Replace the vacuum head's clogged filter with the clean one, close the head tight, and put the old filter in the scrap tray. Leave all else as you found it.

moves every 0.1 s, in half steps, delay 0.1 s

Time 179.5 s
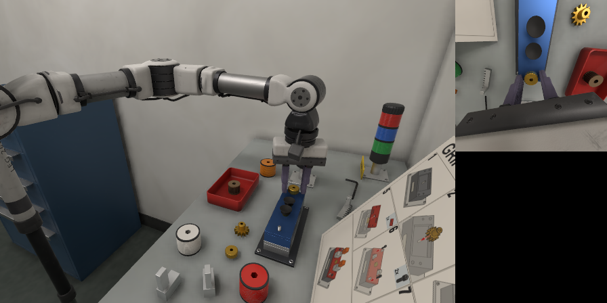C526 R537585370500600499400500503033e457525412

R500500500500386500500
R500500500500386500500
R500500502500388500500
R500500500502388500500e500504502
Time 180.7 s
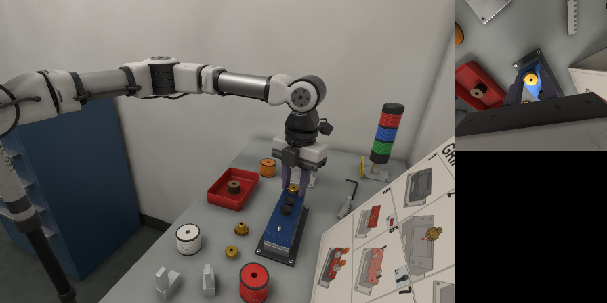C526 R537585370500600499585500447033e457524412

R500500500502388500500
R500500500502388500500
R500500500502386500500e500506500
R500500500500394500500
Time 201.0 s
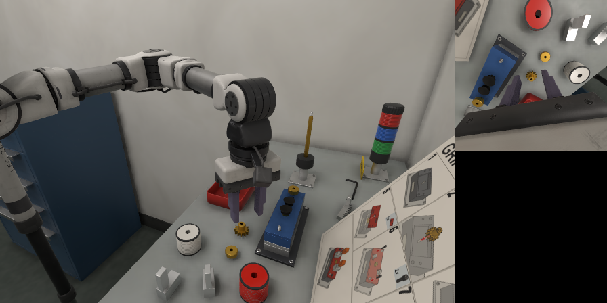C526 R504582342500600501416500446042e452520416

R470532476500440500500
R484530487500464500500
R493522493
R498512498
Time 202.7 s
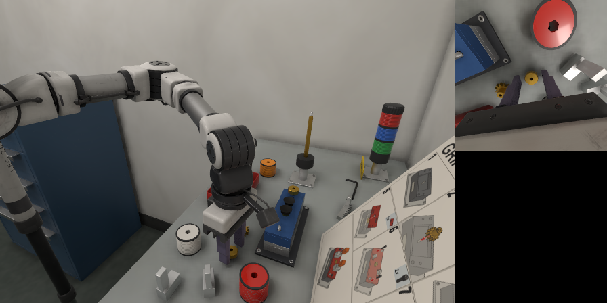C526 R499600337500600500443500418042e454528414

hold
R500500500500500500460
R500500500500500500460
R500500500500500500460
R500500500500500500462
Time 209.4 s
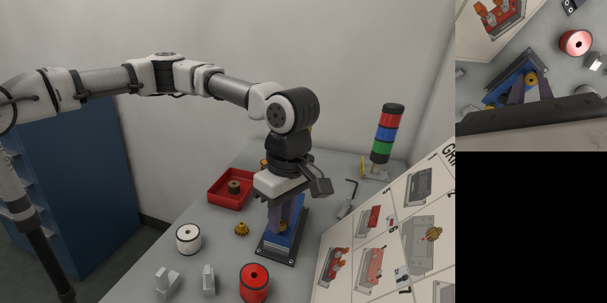C526 R523585340501600500409500458024e462522407

R499506506502614502500e500508500
R499506506502614500500
R499506506502614500500
R499506504502614500500
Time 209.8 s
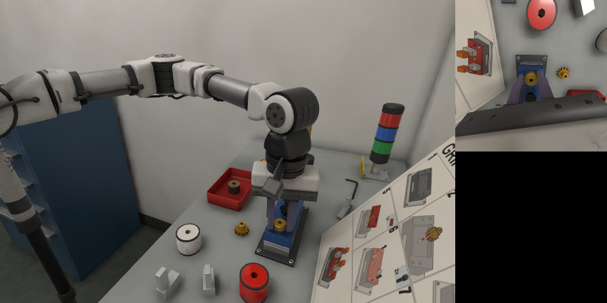C526 R523585340500600500405501530024e461522407

R501506504502614500500
R501506504502614500500
R501506504502614500500e500508500
R501506504502614500500
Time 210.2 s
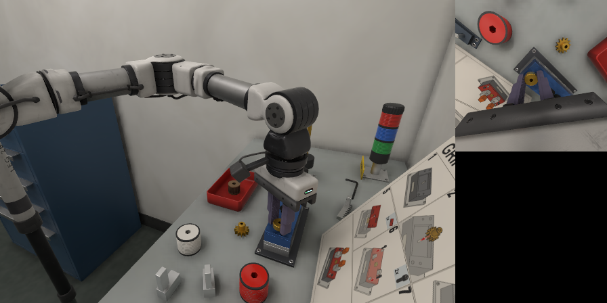C526 R522585340500600500468500595024e461523407

R502506502502614500500
R502506502502608500500
R502506502502568500500
R502506502500526500500
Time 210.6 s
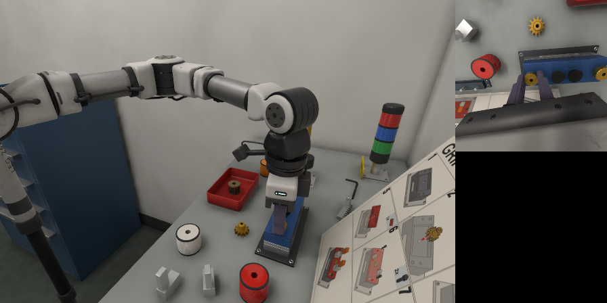C526 R522585340500600500538500593024e461523407

hold
hold
R502506500502500500514
R502506500502500500509
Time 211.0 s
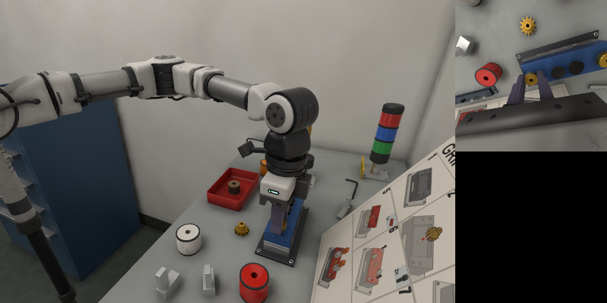C526 R522585340500600500548500588024e461523407

hold
hold
hold
hold
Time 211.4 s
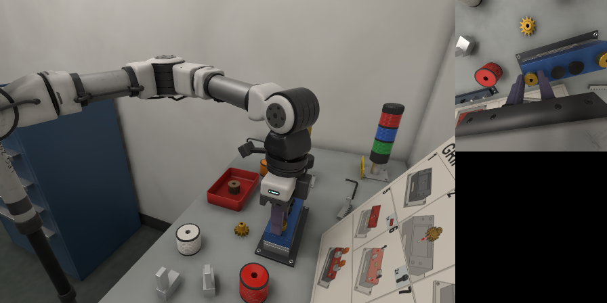C526 R523585340500600500548500588033e462523406

R500498500500492498500
R500498500500454498500
R500500500500412500500
R500500500500392500500
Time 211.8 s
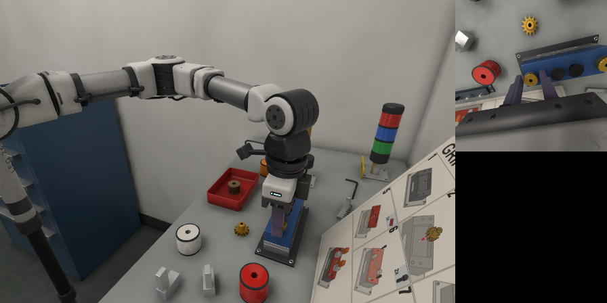C526 R523585340500600501535499594033e461523407

R500500500500388500500
R500500500500386498500
R500500500500386498500
R500498500500388500500
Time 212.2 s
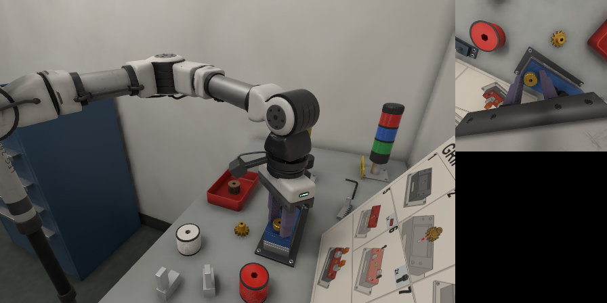C526 R523585340500600501456500590033e462522406

R500500502498388500500
R500500500500386500500
R500500500500386500500
R500500500500388498500
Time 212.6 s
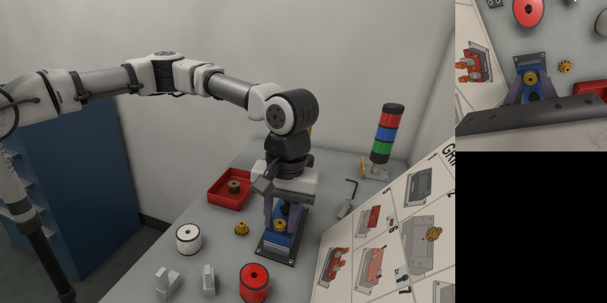C526 R523585340500600500401500517033e462520406

R500500502500388498500
R500498500500388500500e500500500
R500498500500388500500
R500500498500386498500
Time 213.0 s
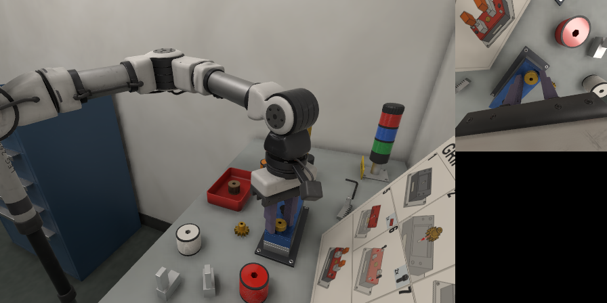C526 R523585341500600500415500447033e461520406

R500500500500386498500
R500500500500388500500
R500500500500388500500
R500500500500388500500
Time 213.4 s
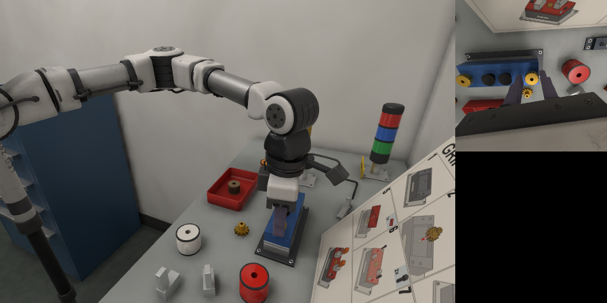C526 R523585341500600500483500401033e461518406

R500500500500386498500
R500500500500386498500
R500498500500388500500
R500498500500388500500
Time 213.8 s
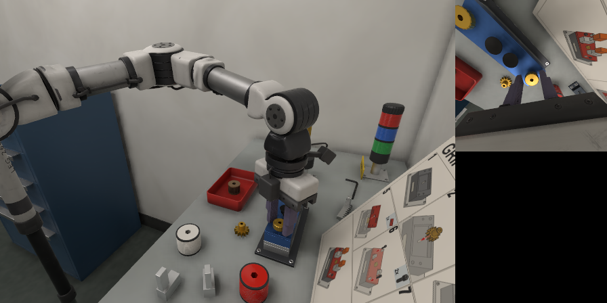C526 R523585340500600500570500428033e461515406

R500500500500386500500
R500500500500386500500e498496502
R500500500500396500500
R500500500500434500500
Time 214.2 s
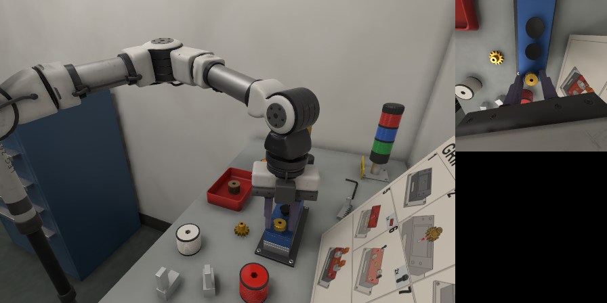C526 R523585340500600500600500504033e461514405

hold
R500500500500496500500
R500500500500500500467
hold
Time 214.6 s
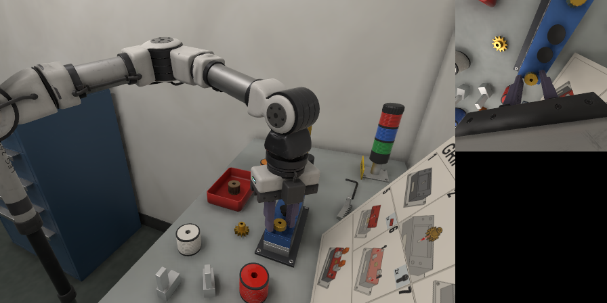C526 R523585340500600500597500523033e461514405

hold
hold
hold
hold
R500500502500508500500
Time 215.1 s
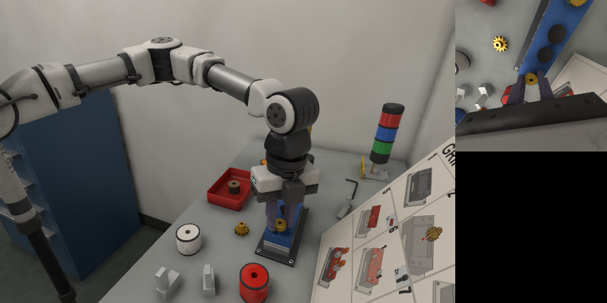C526 R523585340500600500597500523025e461513405

R500500500500546500500
R500500500500588500500
R500500500500608500500
R500500500500612500500
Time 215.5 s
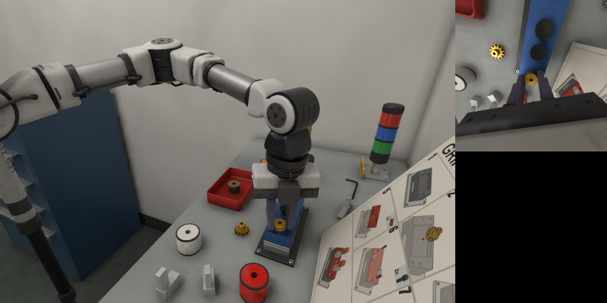C526 R523585340500600500599500490025e461514405

R498500502500614500500
R498500502500614500500
R498500502500612502500
R498500502500612502500e499518504
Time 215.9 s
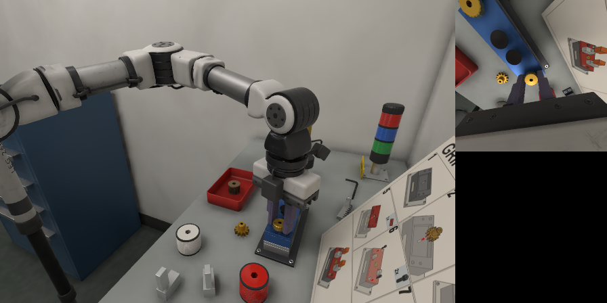C526 R523585340500600500550500414025e461516406

R498500502500614500500
R498500502502614500500
R498500502502612502500
R497500504502612502500
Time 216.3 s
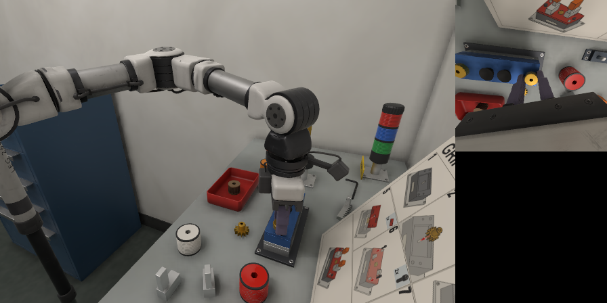C526 R523585340501600500480500402025e461519406

R497500504502614500500
R497500504502614500500
R497500504502612502500
R499500504502612502500
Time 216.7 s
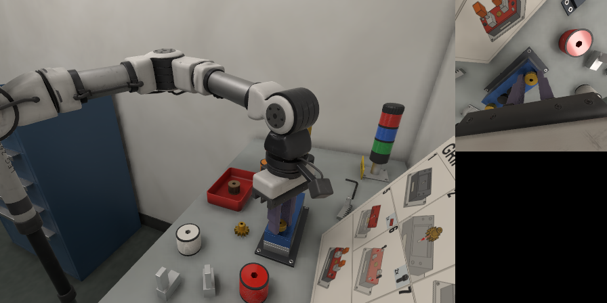C526 R523585340501600500409500459025e461520406

R499500504502614500500e500514502
R499500504502614500500
R499500504502612500500
R499500504502612500500
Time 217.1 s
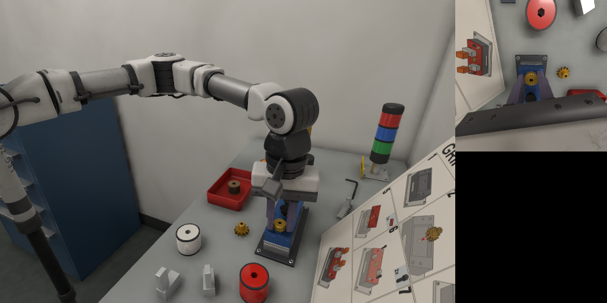C526 R523585340500600500409500540025e461522407

R501500504502612500500
R501500504502614500500
R501500504502614500500
R501500504502612500500
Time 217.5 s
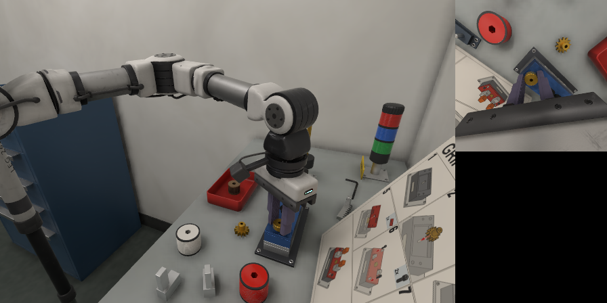C526 R522585340500600500469500595025e461522407

R502500502502612500500e500506500
R502500502502606500500
R502500502502566500500
R502500502502524500500
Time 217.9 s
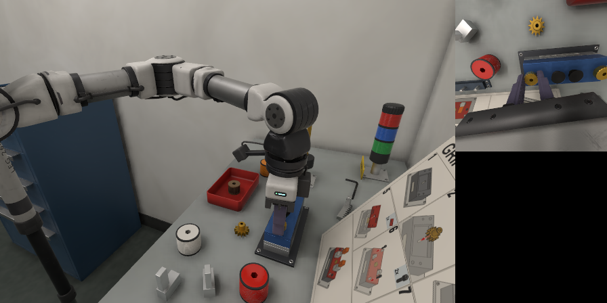C526 R522585340500600500538500592025e461523407

hold
hold
R502500502500500500514
R502500502500500500508
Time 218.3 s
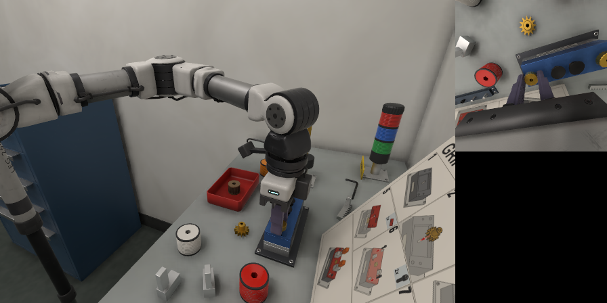C526 R522585340500600500549500587025e461523407

hold
hold
hold
hold
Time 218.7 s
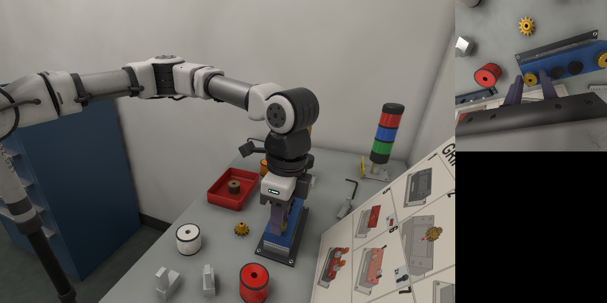C526 R523585341500600500548500587033e461523407

R500500498500492500500
R500500498500452500500
R500500500500410498500
R500500500500392498500
R500500500500388500500
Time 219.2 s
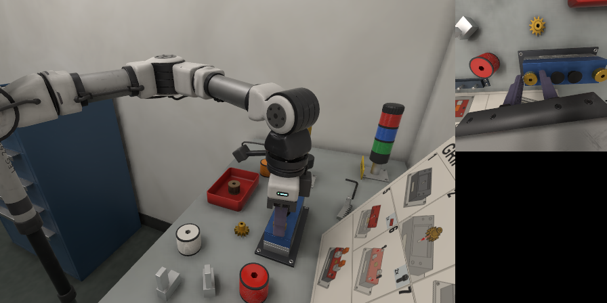C526 R523585340500600500516500599033e461523407

R500500500500388500500
R500500500500386500500
R498500500500386500500e500500500
R498500500500388500500
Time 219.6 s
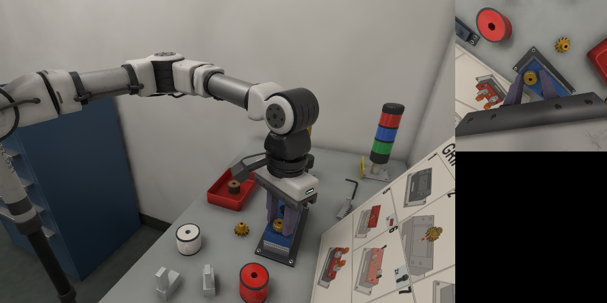C526 R523585340500600500430500571033e461521407

R500500500500388500500
R500500500500388500500
R500500500500386500500
R500500500500386498500
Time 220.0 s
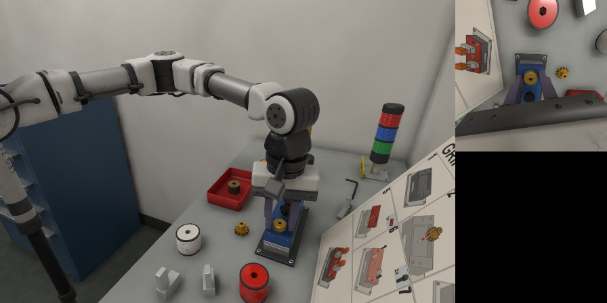C526 R522585340500600500400500496033e461520406

R500500500500388498500
R500500500500388500500e500498500
R500500500500386500500
R500500500500386498500
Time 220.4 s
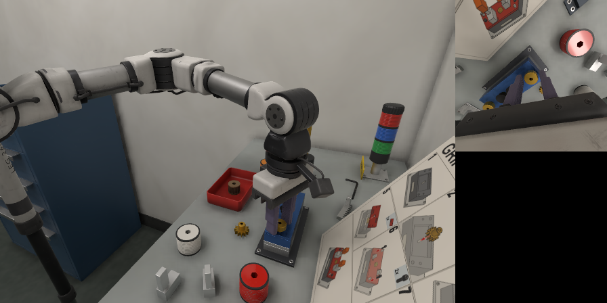C526 R522585340500600500428500430033e461519406

R500500500500388498500
R500500500500388500500
R500500500500388500500
R500500500500388500500
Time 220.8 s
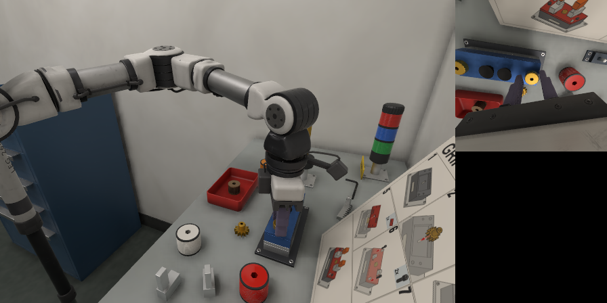C526 R522585340500600500514500401033e461517406

R500500500500386498500
R500500500500386498500e500498500
R500500500500388500500
R500500500500388500500
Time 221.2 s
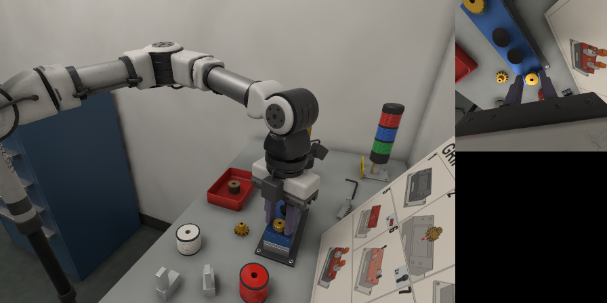C526 R522585340500600500577500436033e461516406

R500500500500386500500
R500500500500394500500
R500500500500434500500
R500500500500476500500
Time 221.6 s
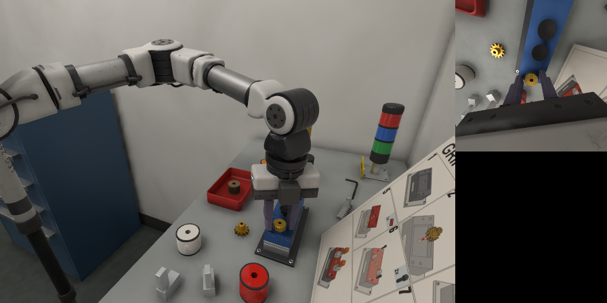C526 R522585340500600500599500513033e461514405

hold
R500500502500500500467
hold
hold
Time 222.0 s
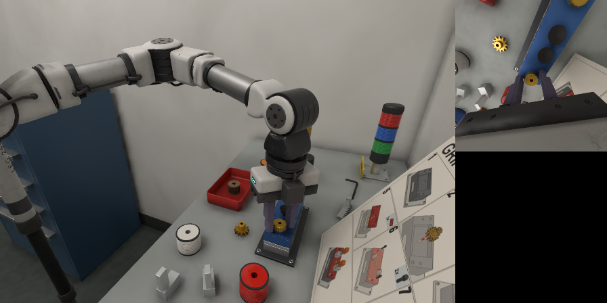C526 R522585341500600500597500523033e461514406

hold
hold
hold
R500500500500508500500
R500500500500548500500
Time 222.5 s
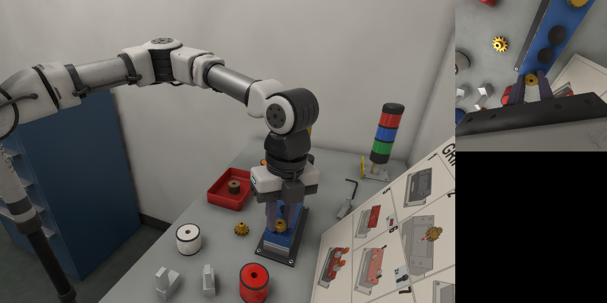C526 R522585341500600500597500523024e461514406

R500500500500588500500
R500500500500608500500
R498500500500612500500
R498500500500614500500
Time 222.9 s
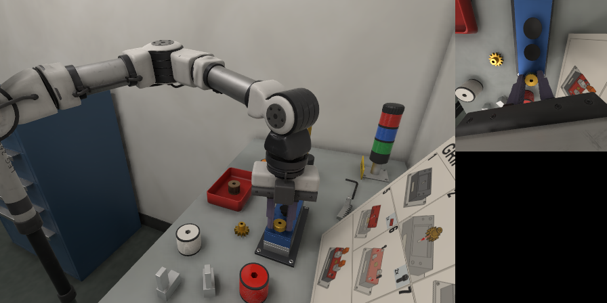C526 R523585341500600500595500470024e461515406

R498500500500614502500
R496500499500612502500e502516500
R496500499500612502500
R496500501500614502500
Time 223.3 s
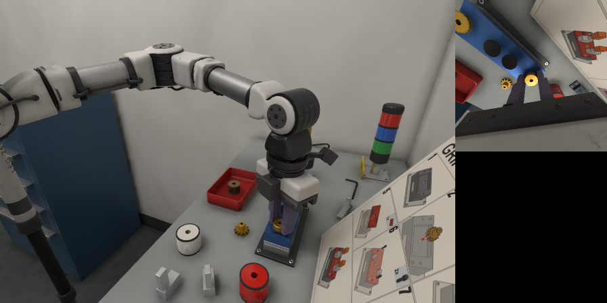C526 R523585340500600500541500409024e462517406

R496500501500614502500
R495500503502612502500
R495500503502612502500
R495500503502614502500
